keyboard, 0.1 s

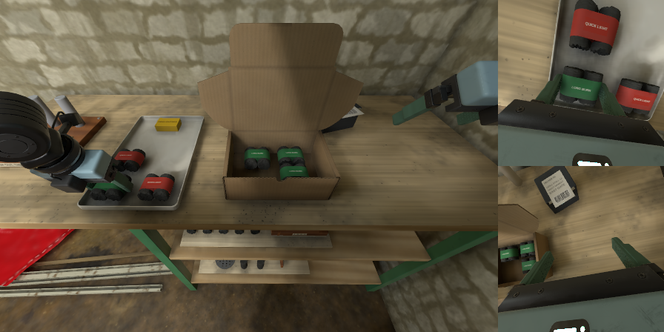R 334 191 302, 0 82 57, 100 0 0, 110. L -317 350 269, 0 96 27, 100 0 -1, 68. Base. Head 3 46. Camera 1195, 0 72 69, 100 0 0

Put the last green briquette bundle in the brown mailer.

L> d1 r9 s1 x3
